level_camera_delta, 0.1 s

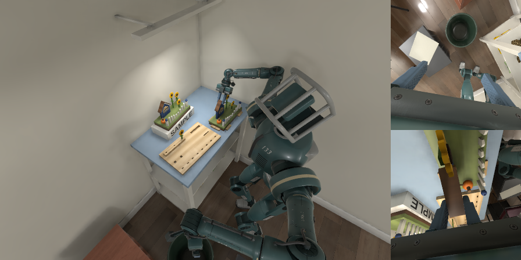R 138 892 1060, -26 89 -37, 79 -2 -61, 29. L -44 821 165, 0 100 0, -7 0 100, 110. Base. Camera 1060, -4 75 66, 100 6 0

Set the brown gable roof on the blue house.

R500502499500500500471 B500500500
